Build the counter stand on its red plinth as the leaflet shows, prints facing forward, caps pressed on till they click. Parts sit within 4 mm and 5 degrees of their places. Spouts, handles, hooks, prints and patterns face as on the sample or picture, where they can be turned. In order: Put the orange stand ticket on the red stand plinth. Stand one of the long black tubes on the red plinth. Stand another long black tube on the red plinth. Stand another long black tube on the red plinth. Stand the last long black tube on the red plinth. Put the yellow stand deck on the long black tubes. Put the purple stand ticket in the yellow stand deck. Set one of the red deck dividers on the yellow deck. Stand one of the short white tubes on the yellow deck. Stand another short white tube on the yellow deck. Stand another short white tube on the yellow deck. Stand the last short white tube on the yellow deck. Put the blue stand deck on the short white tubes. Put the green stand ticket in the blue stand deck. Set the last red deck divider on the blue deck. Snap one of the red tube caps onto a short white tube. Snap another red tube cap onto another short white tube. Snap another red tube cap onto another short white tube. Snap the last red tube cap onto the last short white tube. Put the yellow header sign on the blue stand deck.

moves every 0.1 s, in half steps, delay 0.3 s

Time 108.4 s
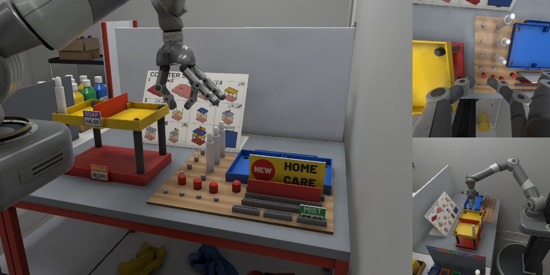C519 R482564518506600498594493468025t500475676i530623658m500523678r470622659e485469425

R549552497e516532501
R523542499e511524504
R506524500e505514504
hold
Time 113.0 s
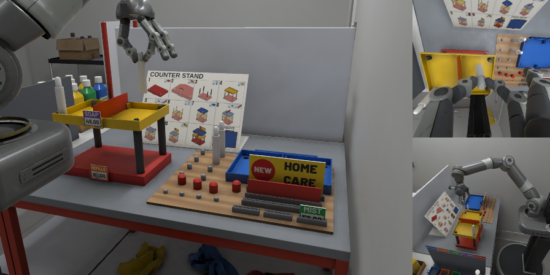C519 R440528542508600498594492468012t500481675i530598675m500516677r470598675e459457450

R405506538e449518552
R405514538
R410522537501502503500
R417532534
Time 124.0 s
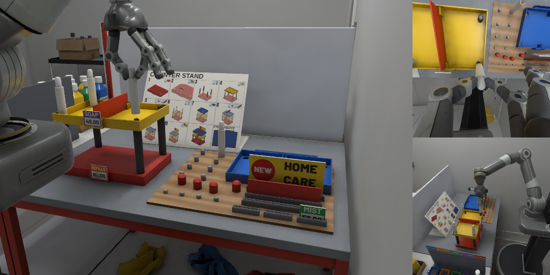C519 R446536502507600498594493468012t500481675i530599675m500516677r470595676e471447411

R501530503501502504500
R501538503
R500536500e516518509
R499532497e516516509
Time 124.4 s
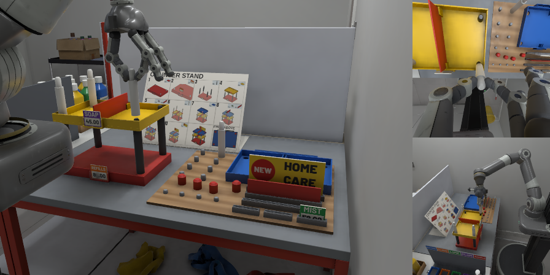C519 R446538502506600498594494467012t500481675i530599675m500516677r470595676e471448411

R501536498e512514508
R502536501e509514509
R500534500e509514509
R500534500
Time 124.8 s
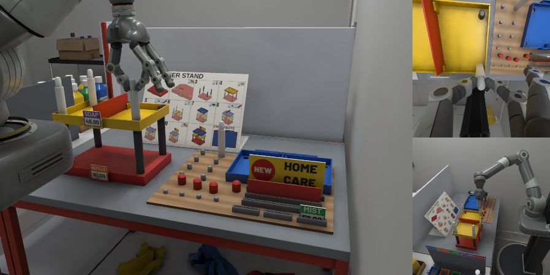C519 R446546502505600499594494467011t500481675i530599675m500516676r470595676e475452414

R503534499
hold
Rt500508498m500483496
R503530499t500504499m500489498r500501499
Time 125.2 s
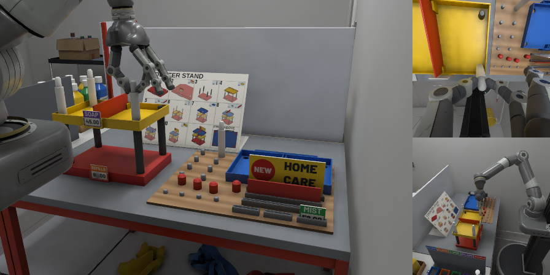C519 R446546502506600499594494467011t500483674i530599675m500517675r470595676e475452414

R503518499t500501500m500496500r500501500
R503506499t500499500m500501500r500500501
R503504499t500499500r500499500
Rr500499500
hold
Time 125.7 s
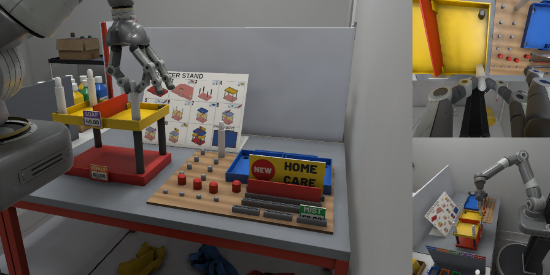C519 R446546502506600499594494467013t500482674i530599675m500518676r470596676e475452414

hold
hold
R500498500t500499500
R500480500
R504456501e488486492
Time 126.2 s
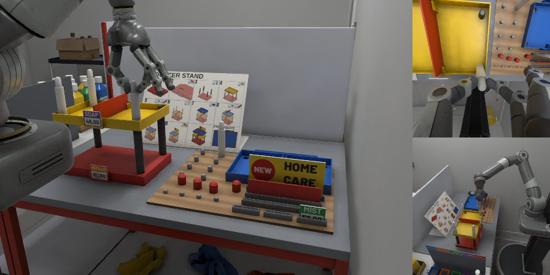C519 R446546502505600499594495467015t500481673i530599675m500519675r470595676e475452413

R518440515e486486497
R538442532t500501500e488490511
R558478549t500497501i500512493m500501501r500513493e499508529
R573516558498500499500t500496502i500516490m500503502r500517491e513526544
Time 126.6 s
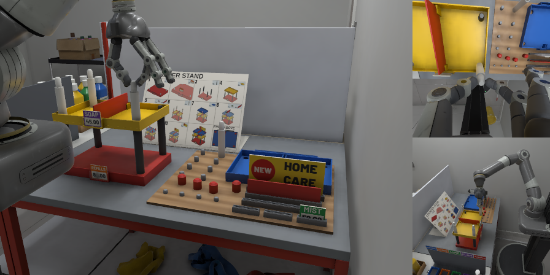C519 R448537503505600499594495467016t500480673i530599675m500519675r470595676e473449412

R579538560t500495502i500516490m500504502r500521488e519538551
R578548558i500513490m500503502r500517488e522542549
R575552554i500510491m500502501r500512491e520544547
R575552552501498496500i500505496e518546546
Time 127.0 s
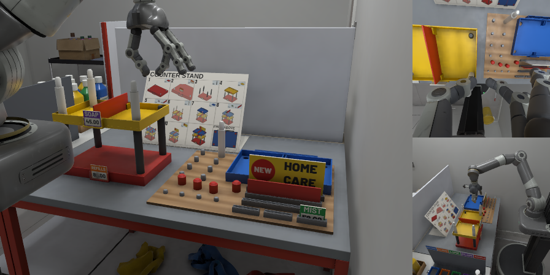C519 R463538515505600497594495467021t500477675i530613666m500521677r470612667e475454421

R575554552t500499500e518550546
R575556552i500505496m500501500r500504496e516552547
R573556552i500505496r500502498e511554548
R573556552r500503497e506558551
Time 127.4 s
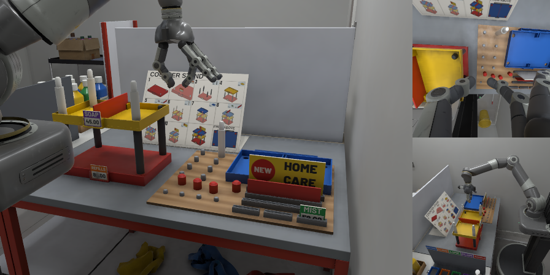C519 R477548526506600497595494468024t500475676i530619662m500523678r470622660e478462429

R573556552e503562554
R573558552i500502498e498564556
R568564550e496568556
R559568543i500503497e493570552
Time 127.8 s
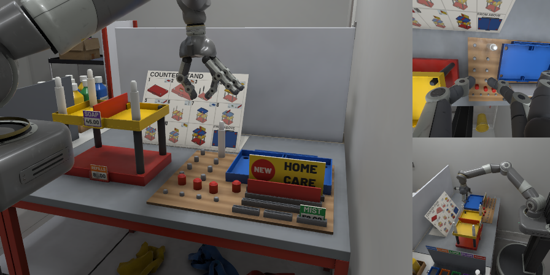C519 R496561539505600497595494468026t500475676i530623659m500524678r470622659e480478444

R539562528e496554532
R518548515e501536517
R506526506
hold
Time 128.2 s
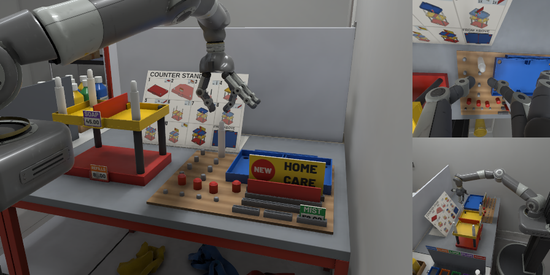C519 R508575547505600497595494468026t500475675i530622659m500524678r470622659e479492455

R500502500501500498500
hold
hold
R499518497
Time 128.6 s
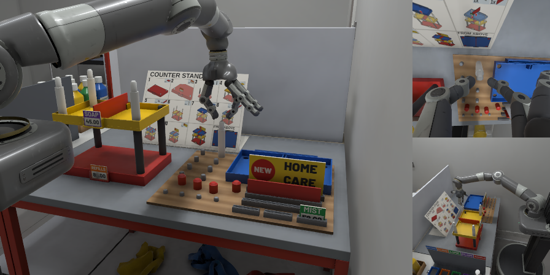C519 R509579548506600497594493468026t500475675i530622659m500524678r470622659e479494456

R499538496
R499546497
R500540500501500498500
R498524499
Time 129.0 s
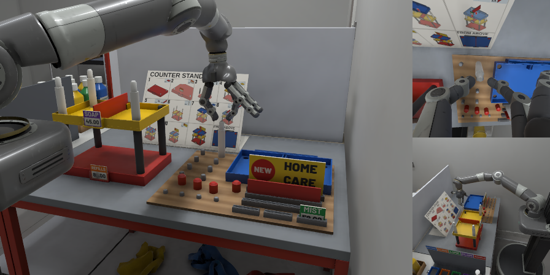C519 R509583548507600497594493468026t500475675i530622659m500524678r470622659e479496456

hold
hold
hold
Rt500503500i500502498m500496500r500502498
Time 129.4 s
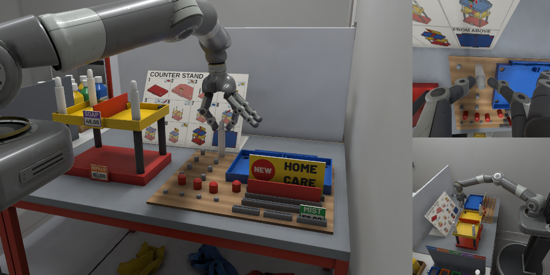C519 R509588548508600498594492468026t500475675i530622659m500524678r470622659e480498456

Rt500504500
Rm500496500
Rt500504500m500495500r500503497
Rt500504500
Rt500504500m500495500
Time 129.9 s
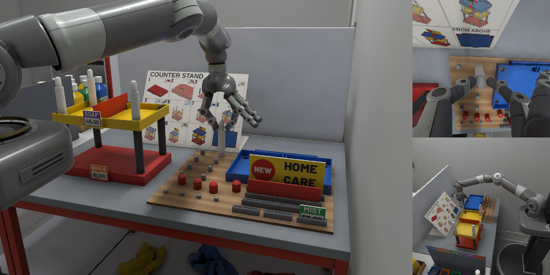C519 R509588548508600498594492468019t500478675i530621660m500520678r470621660e480498456

Rt500501500m500497499
Rt500506497i500500499m500488495r500501499
Rt500511495i500496503m500481491r500497502
Rt500513495i500493505m500480491r500494505
R500496500t500513495i500494504m500480491r500493505
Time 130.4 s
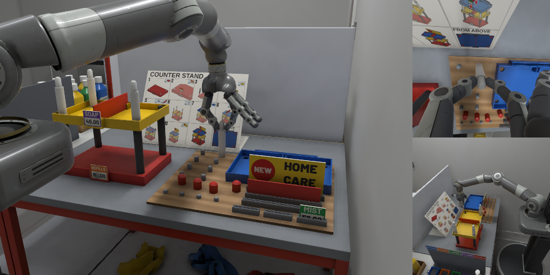C519 R509588548508600498594492468014t500480676i530620661m500517678r470620661e480498456

R500482500i500497502r500495503
R500466500i500499500r500496503
R494450498r500493504e498476493
R486438497e499470491
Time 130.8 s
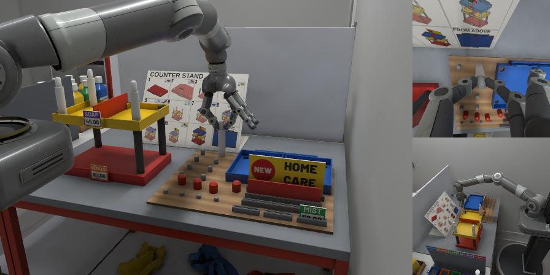C519 R509587548507600498594492468012t500481675i530607671m500516677r470611668e480497456

R469428492i500504497r500497502
R451420488r500496502
R442420485
R437422485
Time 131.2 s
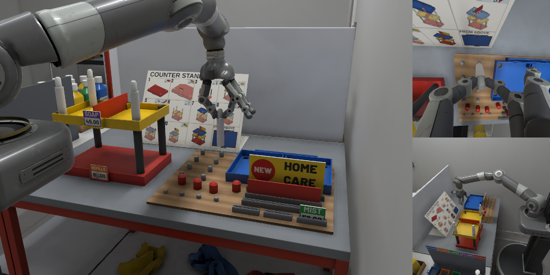C519 R506574547508600498594492468012t500481675i530602674m500516677r470605672e479489453

R434426484m500480492r500497501e489448477
R434426484r500497501
R434428484r500496502
R431430485r500496502
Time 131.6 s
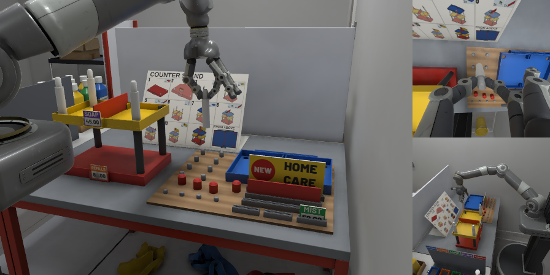C519 R492556544508600498594492468012t500481675i530602674m500516677r470600674e477476447

R427434486
R424438487e476464490
R418450492e478472495
R418468494e478476501
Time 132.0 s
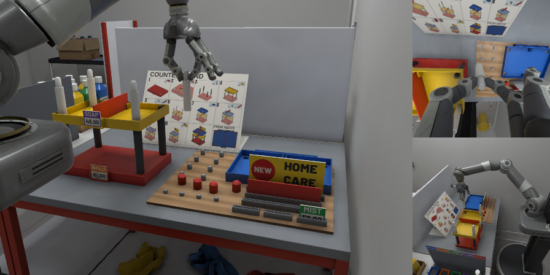C519 R476541540508600498594492468012t500481675i530602674m500516677r470596676e471464443

R440496497
R469518498499500502500
R489518501
hold
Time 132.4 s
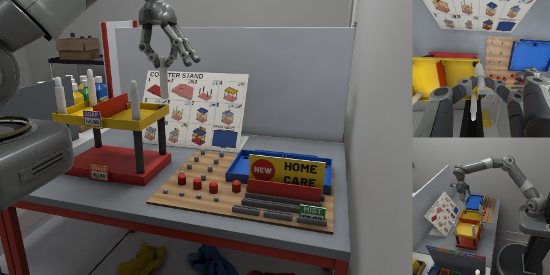C519 R460534539508600498594492468012t500481675i530602674m500516677r470595676e467459443

hold
hold
hold
R502514501
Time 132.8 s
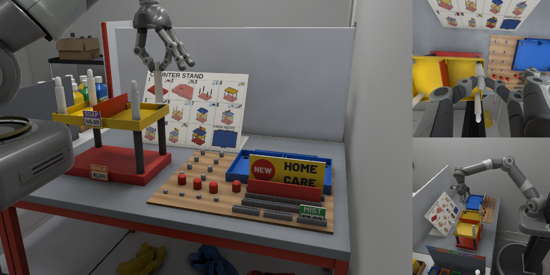C519 R458536539507600498594492468012t500481675i530602674m500516677r470595676e468459443

R500528500
R500536500
R502536501500502500500
R501534498
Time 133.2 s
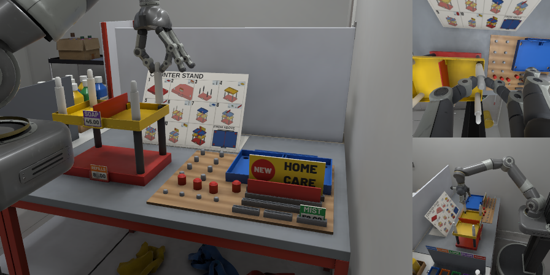C519 R458539539507600498594493468012t500481675i530602674m500516677r470595676e468461443

R501536498e513520504
R502536501
R500534500
R501534498
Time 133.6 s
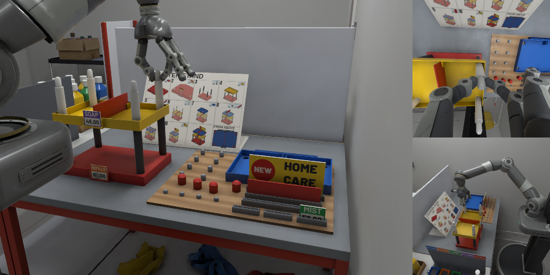C519 R458545539507600498594492467011t500481675i530602674m500516677r470595676e470463444

R501534498
hold
hold
R503518499t500505498i500503498m500489497
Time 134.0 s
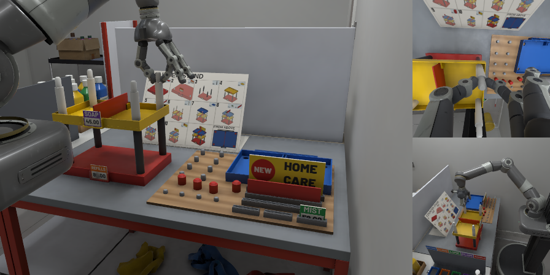C519 R458546539508600499594492467011t500483674i530602674m500517676r470595676e470464444

R503506499t500499500i500501500m500499500
R501504498497500501500t500499500m500501500
R501504498t500498500i500501499m500502500
Rt500498500m500502500
Rt500498500r500502499
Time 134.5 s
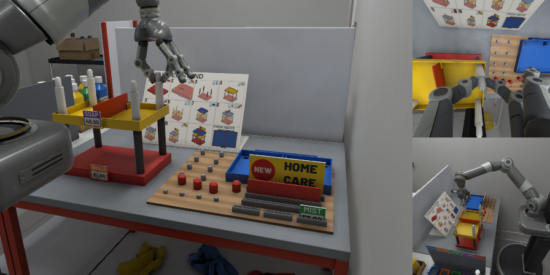C519 R458546539508600498594492467013t500482674i530601675m500517677r470595676e470463444

Rt500497501i500505497m500501500r500505497
R500498500t500497501m500501500
R500476500t500497501
R500452500
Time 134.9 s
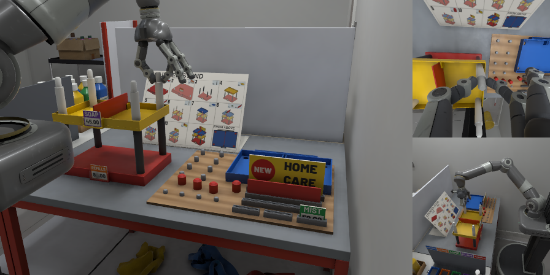C519 R458546539507600497594492467017t500480674i530601674m500520677r470595676e470463444

R500444500t500498501i500508495m500501501r500510495e487482494
R498450499t500498501i500513491m500502501r500517489e491486495
R502472501t500498501i500514489m500502501r500519488
Rt500498501i500510492r500514490
